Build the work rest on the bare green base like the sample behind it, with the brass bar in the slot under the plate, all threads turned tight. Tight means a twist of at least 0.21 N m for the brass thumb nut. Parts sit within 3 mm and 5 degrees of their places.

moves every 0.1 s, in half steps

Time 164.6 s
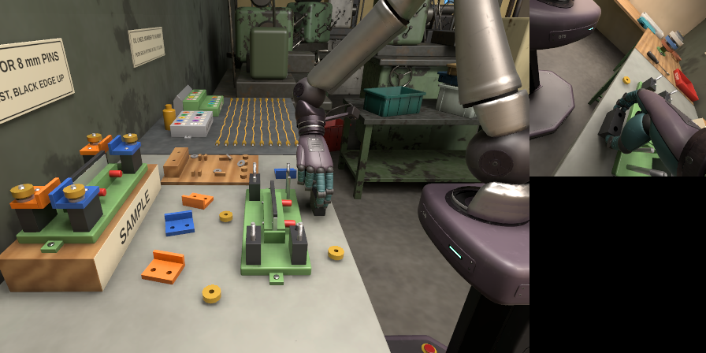C526 R535593410500600500507500400049t515515624i524579625m507579625r490540563l479539557e582478409

R498446502t501518497
R484406510500502500500r500500497
R467372519500504500500m499491498r500500497l500500498
R442360531500506500500
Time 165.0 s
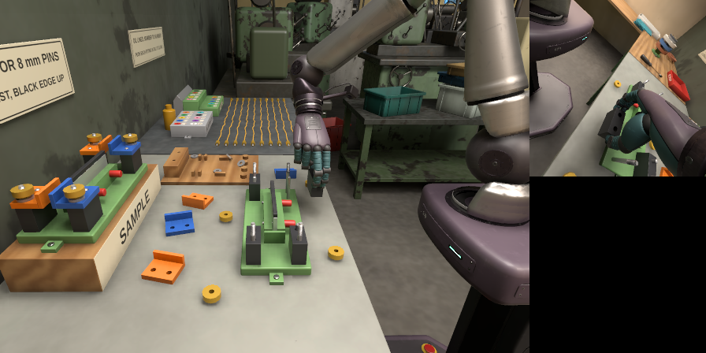C526 R532582411500600500506500400049t515515624i524579626m507579625r490540560l479540554e586475405

R427368539500506500500r500501497l500500498
R427406539500506500500
R436446534500506500500
R458488524r499501499l500501499
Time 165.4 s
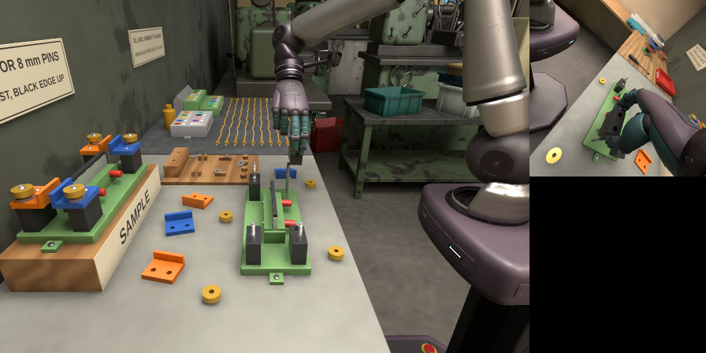C526 R520565418500600500502500400049t515515624i523579626m506579625r490541557l479540552e585476406

R478514513
R493520505
R500514502r500501499l500501499
hold
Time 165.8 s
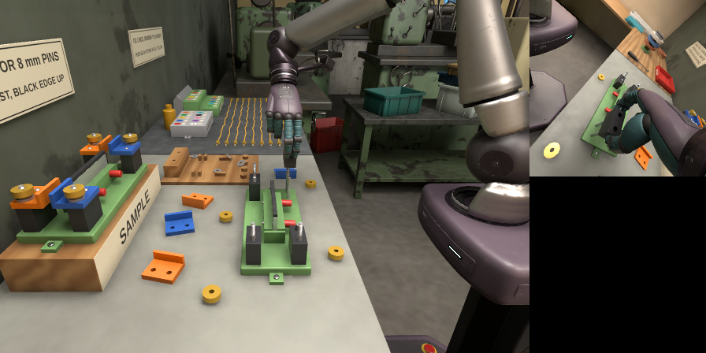C526 R518568419500600500501500400049t515515624i523579626m506579625r490542556l478541551e582477408

hold
hold
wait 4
R501498496
R499498496502500498500
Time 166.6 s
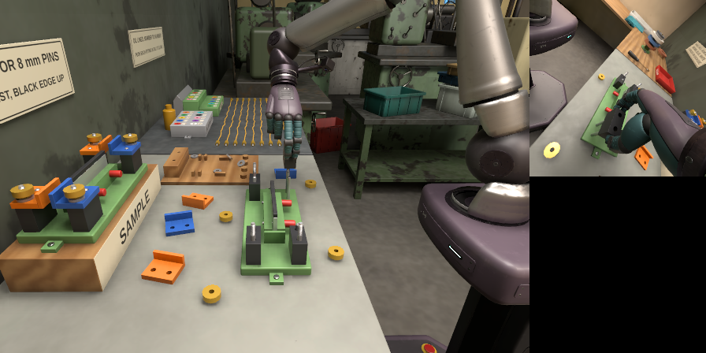C526 R518568419500600500501500400049t515515624i523579626m506579625r490542556l478542551e582478408

R501500496
R500500498
R502500498
R502500498
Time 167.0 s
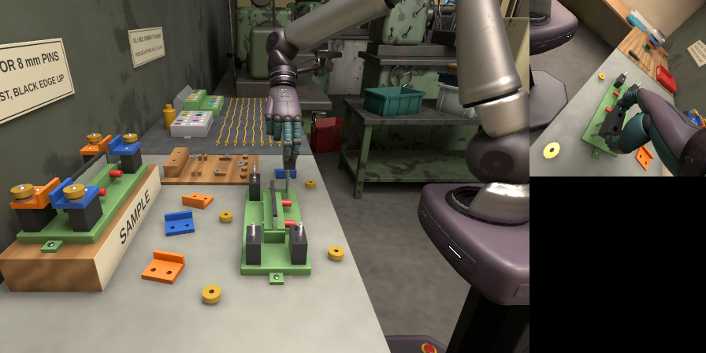C526 R517569419501600501501501400049t515515624i523579626m506579625r490542556l478542551e582478408

R502502498
R502504500
R502504500
R502504500t500518497m500491498
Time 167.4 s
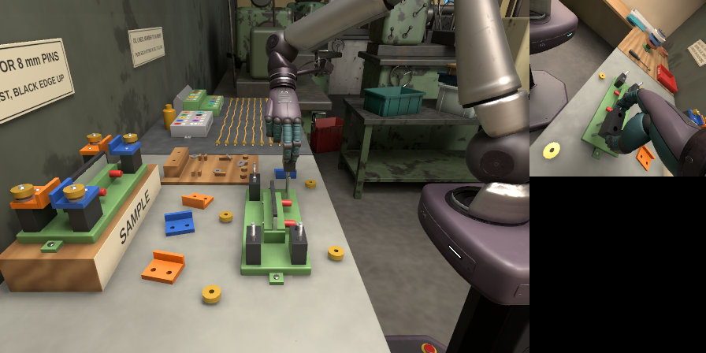C526 R517570419501600501501501400049t515515624i523579626m506579625r490542556l478542551e581478408

hold
hold
hold
hold
R502510498
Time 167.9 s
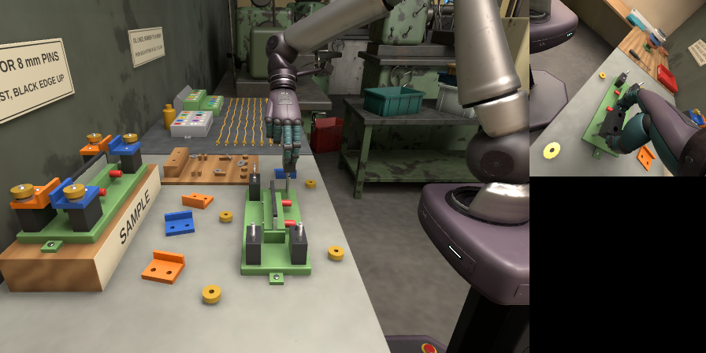C526 R517570419501600501501501400049t514515624i523579626m506579625r490542556l478542551e581478408

R504522499
R504530499
R502530500
R502538500
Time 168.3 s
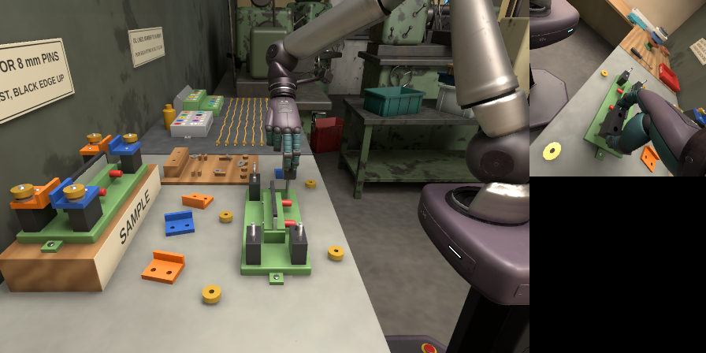C526 R518576419501600501501501400049t514515624i523579626m506579625r490542556l478542551e580479410

R502550500
R502558500
R500560500
R500550498e474518512
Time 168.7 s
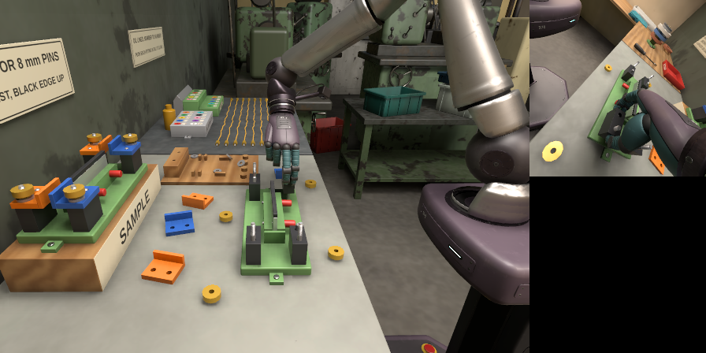C526 R517585419501600501501501400049t514515624i523579626m506579625r490542556l478542551e576482413

R502538498
R502522498
hold
hold
hold
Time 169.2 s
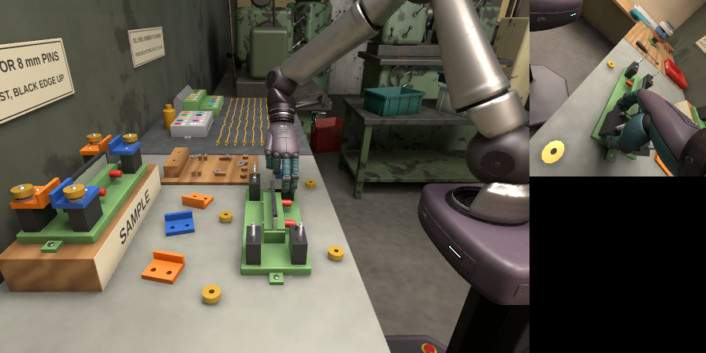C526 R517589419501600501501501400049t514514624i523578626m506579625r490542556l478542551e574483414

R500502498t501514498i500493499m500493499
Rt500505500i500498500m500498500
Rt500499500i500501500m500501500
R502502500500500500500t500497500i500504500m500504500
Rt500496500i500506500m500506500
R502500500t500490500i500510500m500510500r500500503l500500503
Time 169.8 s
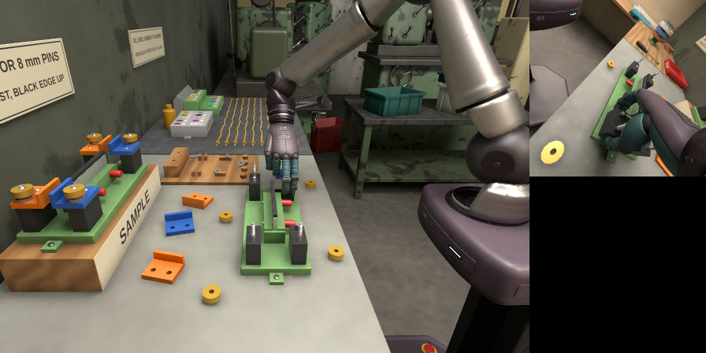C526 R517590419501600501501501400058t514510624i524583626m506583625r490542556l478542551e574483414

Rt501492500i500507500m500507500r500499504l500499503
Rt501495500r500498507l501498506
Rt501500500r500499504l500499504
Rr500500504l500500503
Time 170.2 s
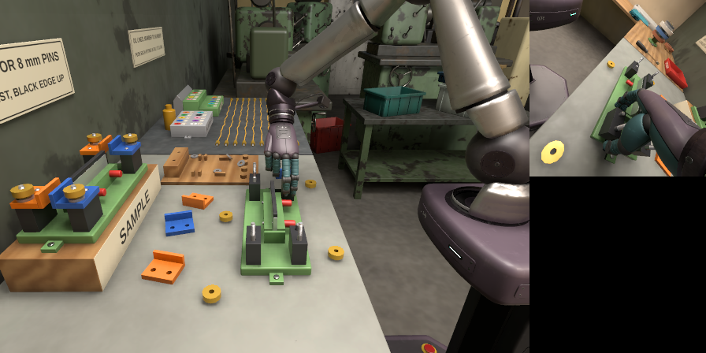C526 R517589419501600501501501400069t515504625i524589626m506589625r490541563l478540557e574483414

R502494498r500500502l500500502
R502476498r500500502
R498454498500504500500r500500502
R485428492500522500500r500500502l500500501
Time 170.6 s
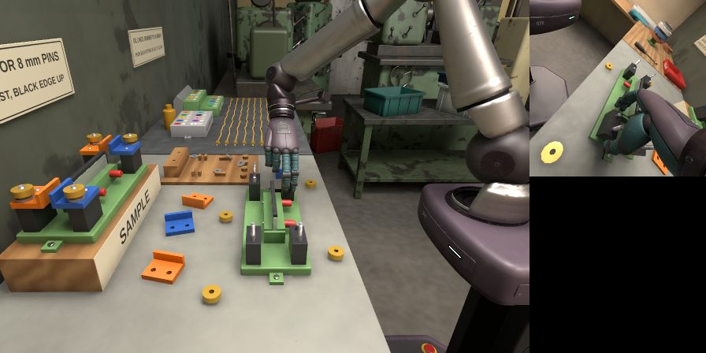C526 R517585419501600501500501400069t515505625i524589626m506589625r490541565l478540558e575482413

R468414483500542500500r500499501
R436424468500562502500
R408448455500574502500l501499501
R382480443500580502500
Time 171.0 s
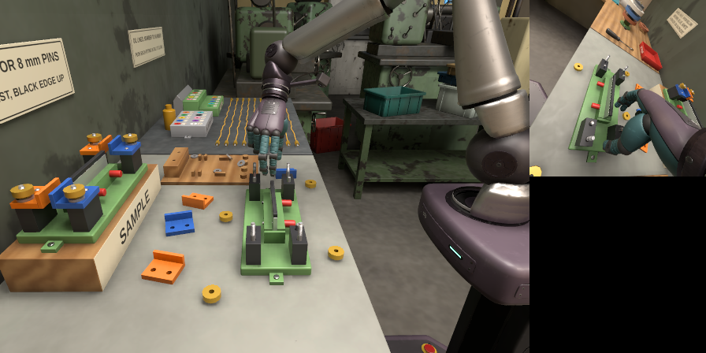C526 R506574414501600501467501406069t515505625i524589626m506589625r490540566l479539559e579478407

R365504434500580502500
R355518430500578502500
R350526427500576502500
R352532428499578504500
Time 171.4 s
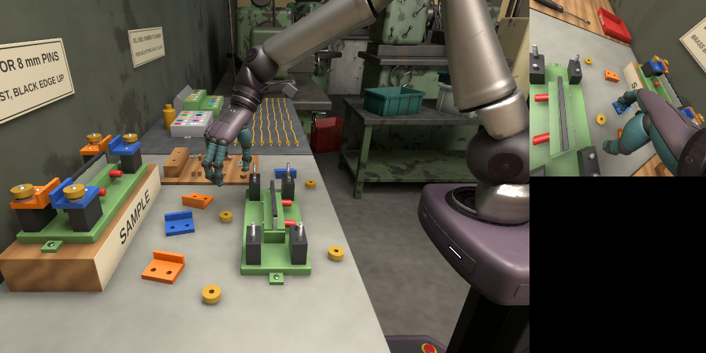C526 R483577403502600501430502428069t515505625i524589626m506589625r490540566l479539560e572480403

R355538428499580504500
R373546435499576504500
R391554446499566504500
R425558462501550504500
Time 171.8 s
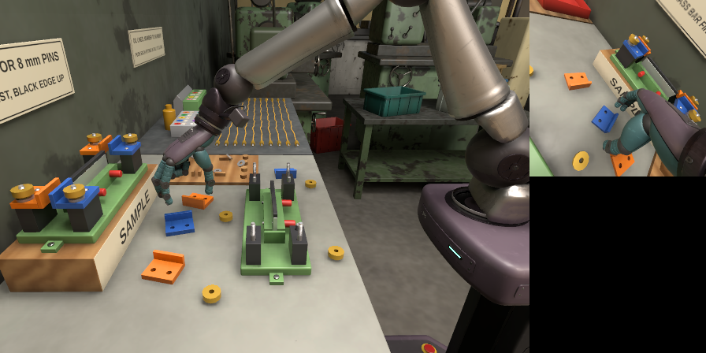C526 R462585393501600499408501462069t515505625i524589626m506589625r490540566l479539560e561485395

R457556479502534502500
R481540491
hold
hold
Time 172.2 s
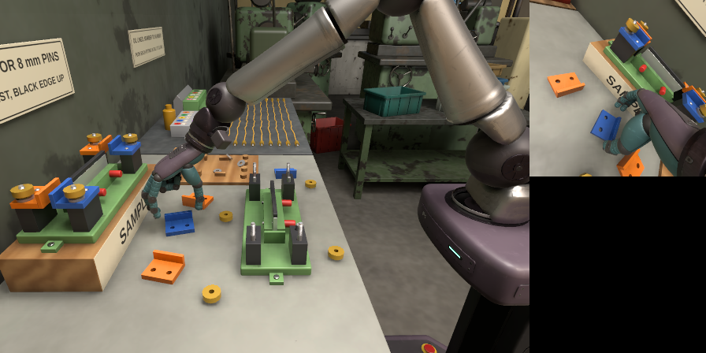C526 R458591391501600500404501472069t515505625i524589626m506589625r490540566l479539560e555488391

hold
hold
R502520500
R502540500
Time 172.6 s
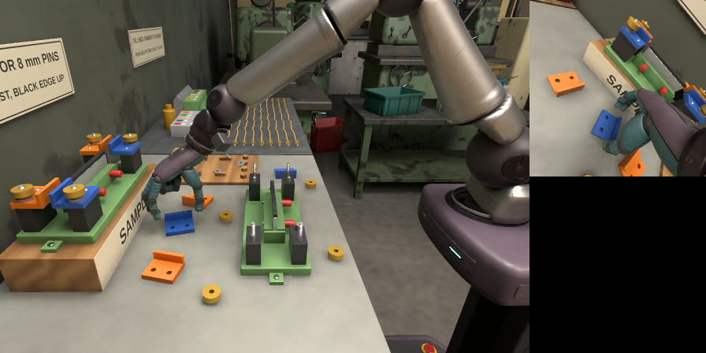C526 R458592391500600500404500472069t515505625i524589626m506589625r490540566l479539560e555489391

R502552500
R502550502e478522513
R504532501e485514508
R504518501e491508503
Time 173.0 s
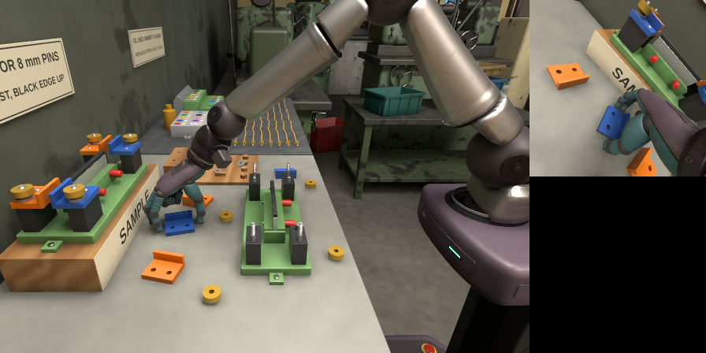C526 R458600391500600500404500472069t515505625i524589626m506589625r490540566l479539560e552492393

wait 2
R502502500
hold
Rt500504500i500496500m500495500
hold
Rt500504500i500496500m500495500
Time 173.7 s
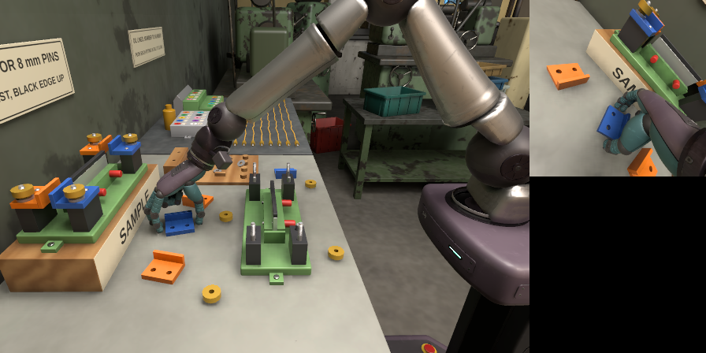C526 R458600391500600500404500472065t515507625i524586626m506586625r490540566l479539560e551492393

Rt500504500i500496500m500495500
Rt500504500i500496500m500495500
Rt500504500i500495500m500495500
Rt500504500i500495500m500495500
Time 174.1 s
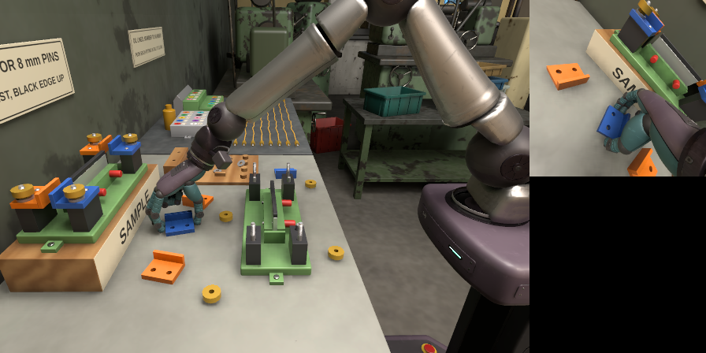C526 R458600391500600500404500472057t515510625i524583626m506581625r490540566l479539560e551492393

Rt500504500i500495500m500501500
Rt500499500i500495500m500501500
Ri500495500
Rt500504500i500498500m500497500
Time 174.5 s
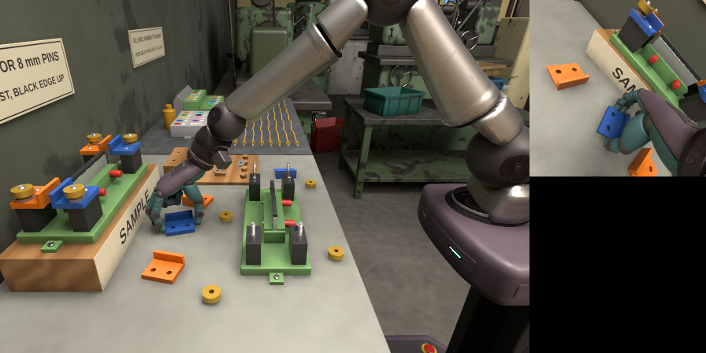C526 R458600391500600500404500472057t515509625i524580626m506582625r490540566l479539560e551492393

R504502501500500500500t501515499i499494499m500493499r500501498l500501498
Rt501523497i499490499m500489498r500500497l501500497
Rt501524496i499488498
Rt501525496i499487498m500488497r500500497l501500497
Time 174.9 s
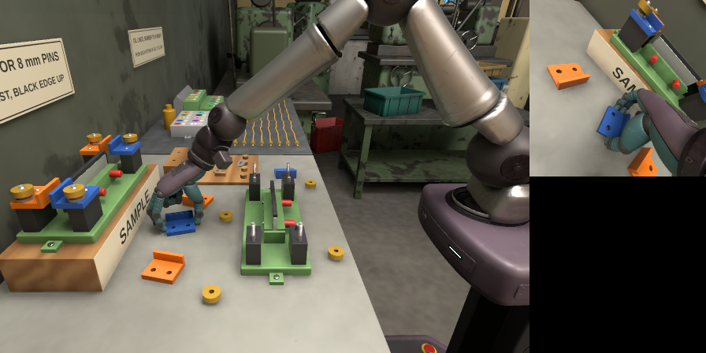C526 R458600391500600500404500472053t515512624i524580625m507580625r490540563l479539557e552492393

Rr500500497
Rl500500498
Rr500500497l500500498
hold
Rm499488498r500501497l500501498
hold
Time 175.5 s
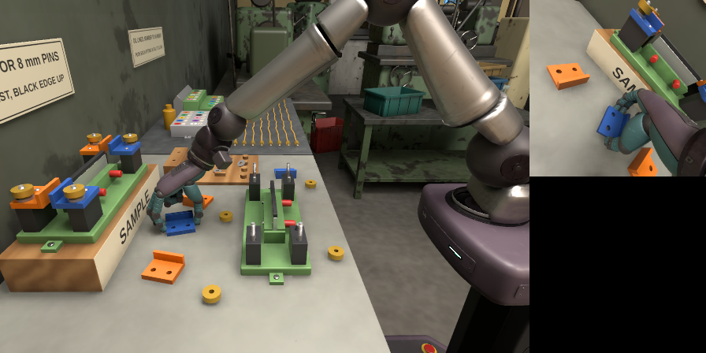C526 R458600391500600500404500472052t515512624i524579625m507579625r491540558l479540553e551492393

R502498500
R502492500t502525496r499501498l500501499
R504476501500496500500
R511458498500488500500
R532434487500472500500r500502499l500501499
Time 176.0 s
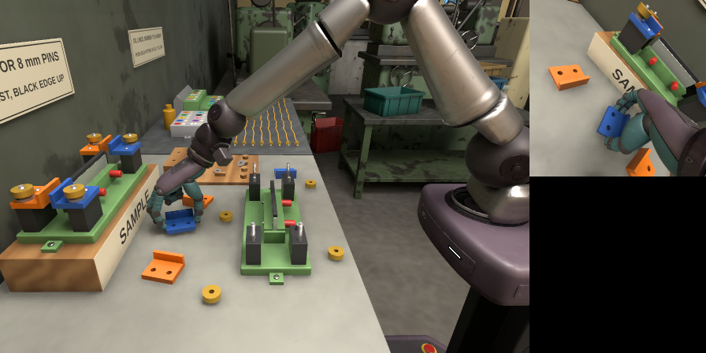C526 R459597391500600500405500470052t515512624i524579625m506579625r490541556l478541552e553491393

R561420473500456500500
R593416460500438500500
R616420448500426500500
R631426440500420500500
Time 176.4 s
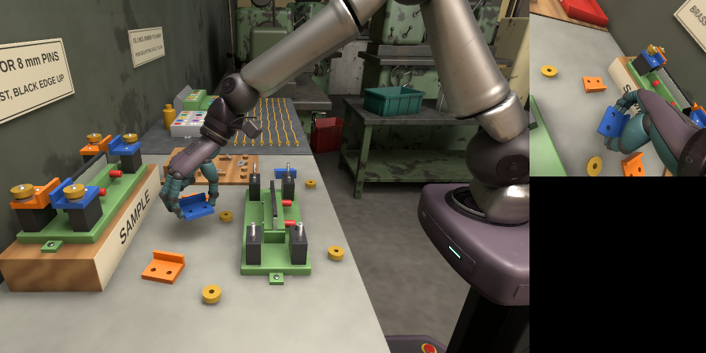C526 R471585385500600500418500443052t515512624i524579625m506579625r490543556l478542551e564483396

R640430435498420500500
R644434434498420500500
R646436434498420500500e582462479
R640444435500416500500
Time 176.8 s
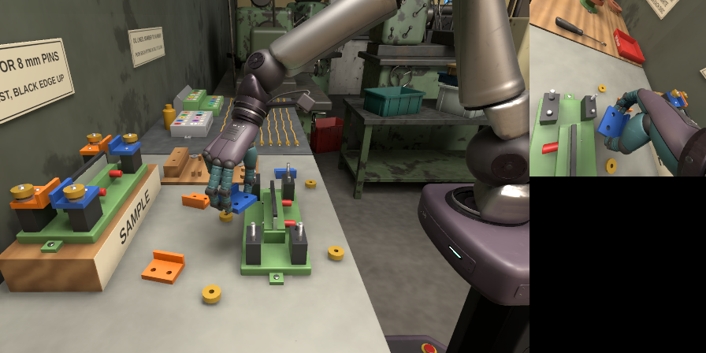C526 R493575375499600500450500413052t515512624i524579625m506579625r490543556l478542551e578476396

R631456440500416500500
R611478449500426498500
R591500462498438498500
R561518475498458498500
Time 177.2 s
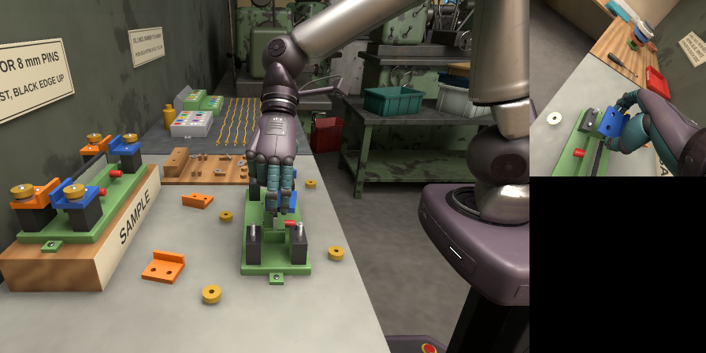C526 R512570366499600500490500401052t515512624i524579625m506579625r490543556l478542551e586472392

R534530487498474498500
R515524494
hold
R504504499500498500500
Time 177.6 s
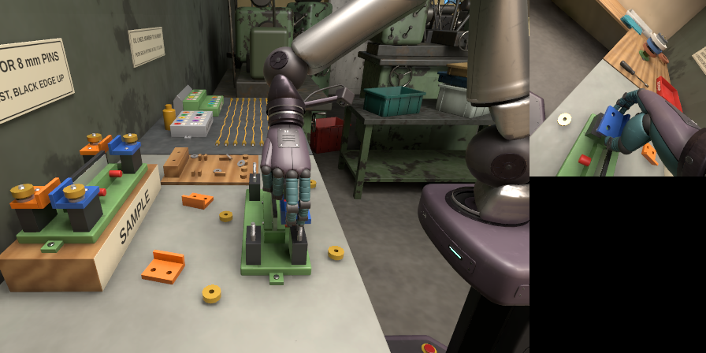C526 R516574364500600500501500400052t515512624i524579625m506579625r490543556l478542551e584473393

hold
R502498500
hold
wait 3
R502500500501500504500
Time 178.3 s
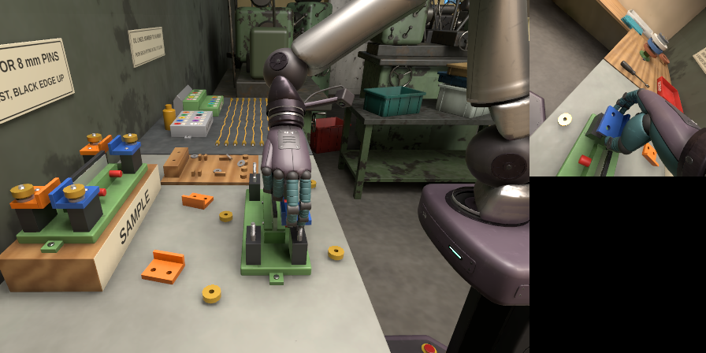C526 R516574364500600500501500400052t515512624i524579625m506579625r490543556l478542551e584473393

R504500501501500506500
R504502499
R504502501
R502504500
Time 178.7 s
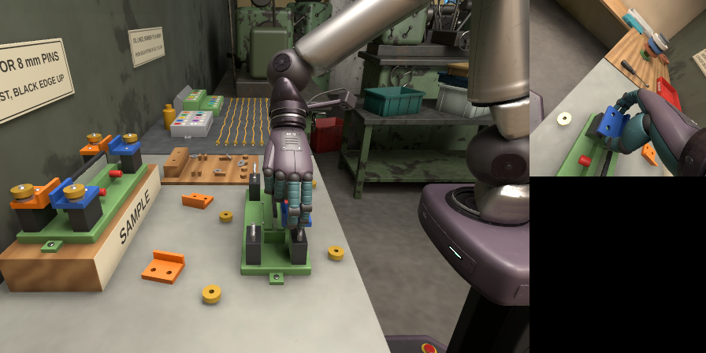C526 R516575364497600500501500400052t515512624i524579625m506579625r490543556l478542551e585473393

R502506500
R502506500
R502506500
hold
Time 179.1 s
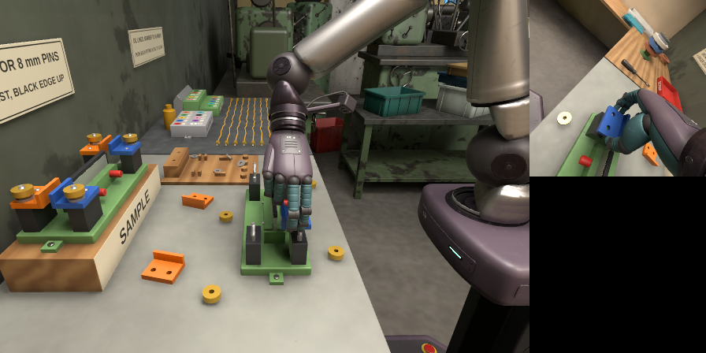C526 R516576364497600500501500400052t515512624i524579625m506579625r490543556l478542551e584473393

hold
hold
hold
R504510501500500502500
R504524501
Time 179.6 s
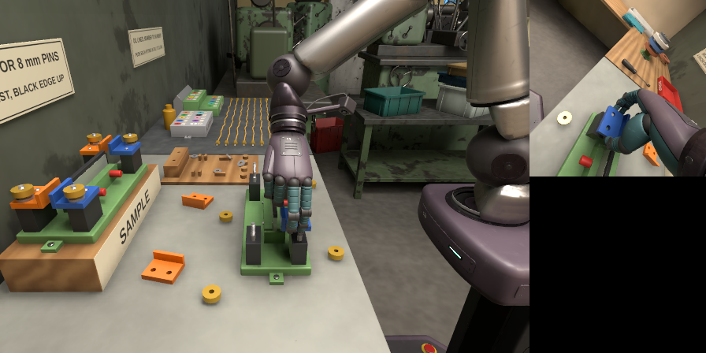C526 R516577363497600500501500400052t515512624i524579625m506579625r490543556l478542551e584473393

R502530500
R502526502
R504524501
R504522501
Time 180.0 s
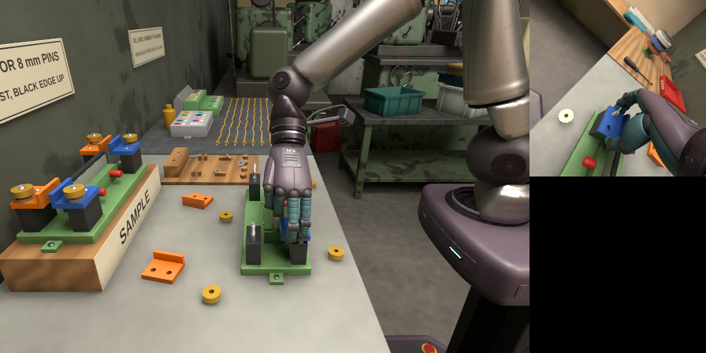C526 R516582363497600500501500400052t515512624i524579625m506579625r490543556l478542551e581474395

R504514501
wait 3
R502502500t500513499i500494500m500494499
Rt501500500i500500501m500499500
Rt500498500i500502500m500502500
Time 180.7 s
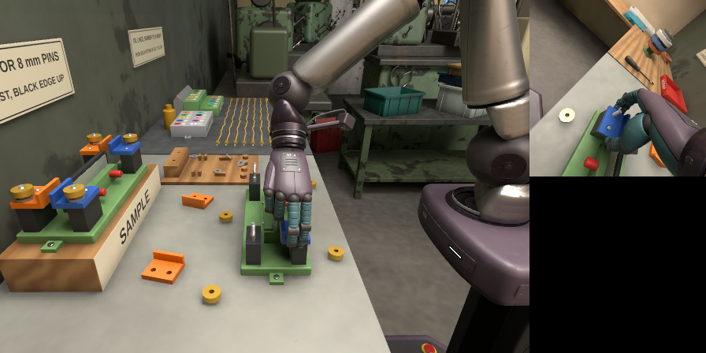C526 R516584363496600500501500400055t515510624i524580626m506580625r490543556l478542551e580475395

Rt500496500i500504500m500504500
R502500502t500493500i500509499m500510500r500499502l500499501
Rt500493500r500497503l500500503
Rt500497500i500505500m500505500r500498506l500499503
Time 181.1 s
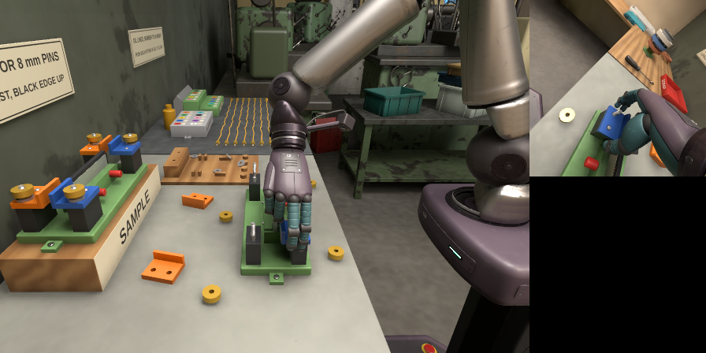C526 R516584363497600500501500400070t515503625i524588625m506589626r490541558l478541553e580475395

Rr500499504l501498506
Rr500500503
Rt500501500r500500502l500500503
R502486500r500500502l500500502
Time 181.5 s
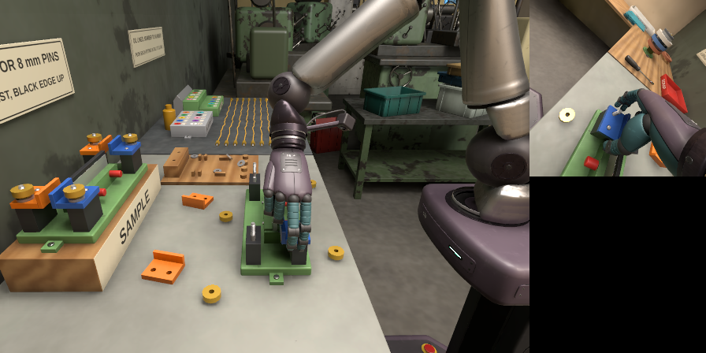C526 R516584364497600500501500400070t515504624i524589625m506589626r490540562l478540558e580475395

R502462500500502500500r500500502
R494438509500518500500r500500502
R480418523498544500500r500500502
R461424542496568499500r500500502l501499501
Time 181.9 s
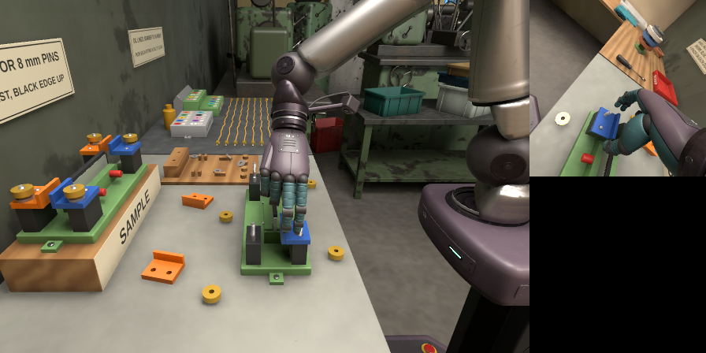C526 R514574365497600500488500401070t515504624i524589625m506589626r490540565l478540559e586473393

R442446560496584499500
R425476577496594497500
R410502593496598497500
R398518605498598500500
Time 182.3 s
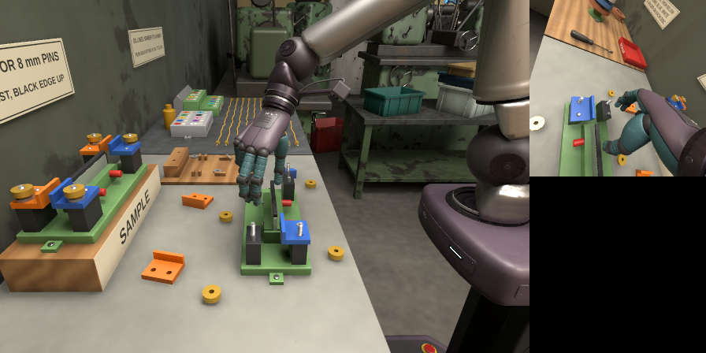C526 R502571378498600500440499420070t515504624i524589625m506589626r490540566l479539560e590471392

R389528614498598500500
R384532617500598500500
R384536619500598500500
R386536616500600500500
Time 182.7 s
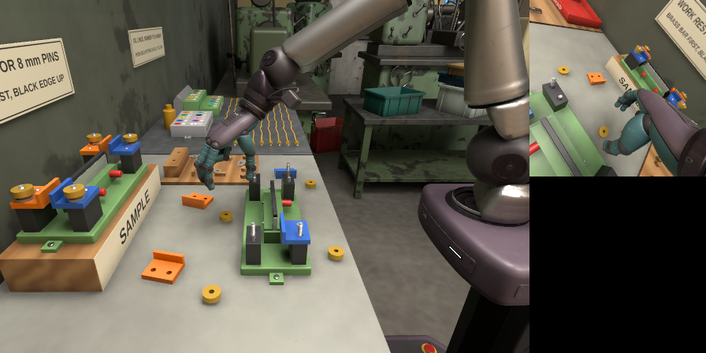C526 R483576397500600499407499463070t515504624i524589625m506589626r490540566l479539560e581475394

R394538609500600500500
R404542596502596500500
R414550583502588500500
R433556564502572500500
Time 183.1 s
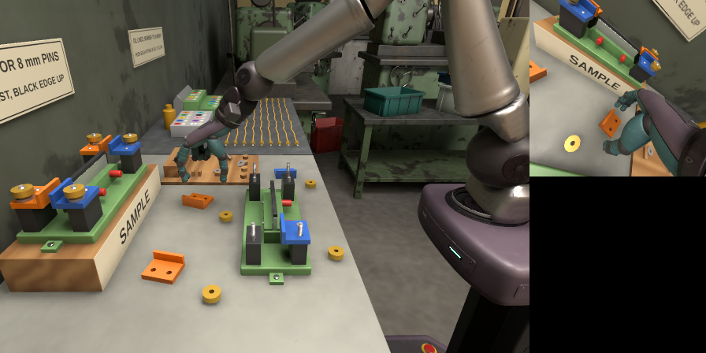C526 R468583412501600499401501515070t515504624i524589625m506589626r490540566l479539560e566481388

R455558541504552503500
R476548523504534503500
hold
R499514504
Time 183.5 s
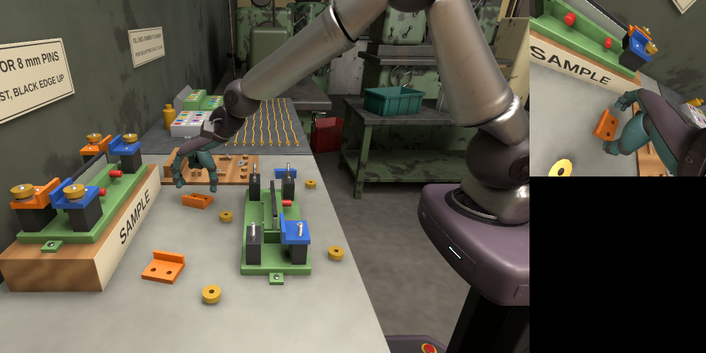C526 R463590416500600500406500533070t515504624i524589625m506589626r490540566l479539560e556487380

R502504502
hold
hold
R502522500
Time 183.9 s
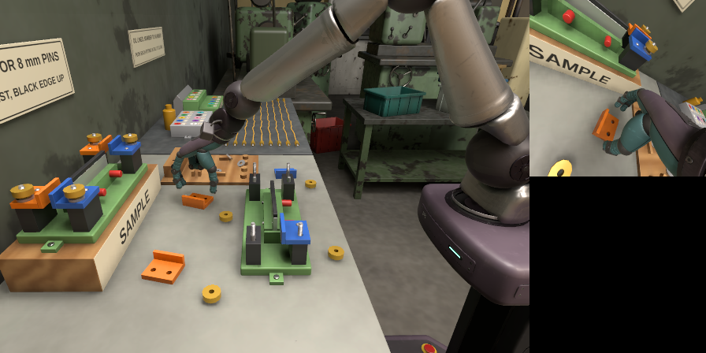C526 R463591417499600500406499534070t515504624i524589625m506589626r490540566l479539560e556487380

R502542500
R502554500
R502548500
R502532500
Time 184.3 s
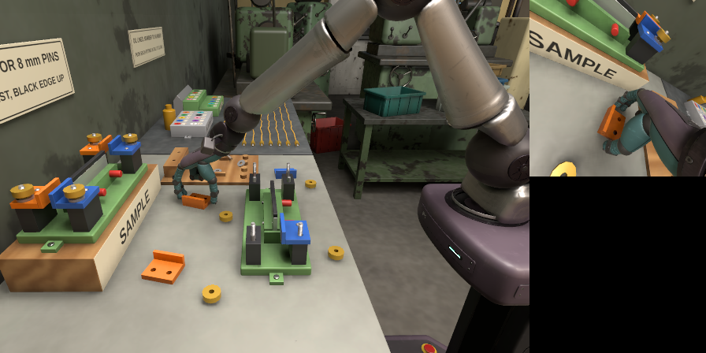C526 R463599416500600500406500533070t515504624i524589625m506589626r490540566l479539560e553490382

hold
hold
hold
Rt500505500i500495500m500495500
hold
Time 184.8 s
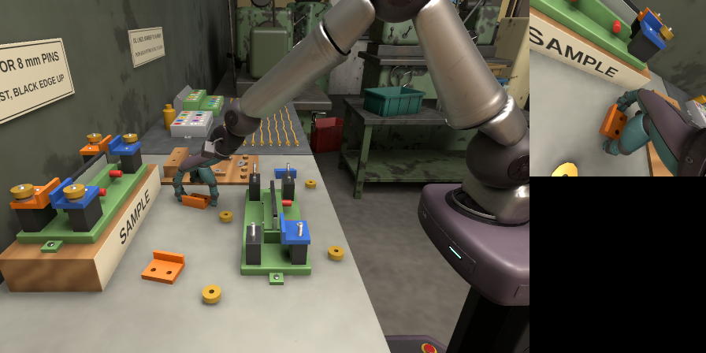C526 R463600416499600500406499533067t515505624i524587625m506588625r490540566l479539560e552490383

Ri500495500
Rt500505500i500495500m500495500
Ri500495500m500495500
Rt500505500i500495500m500495500
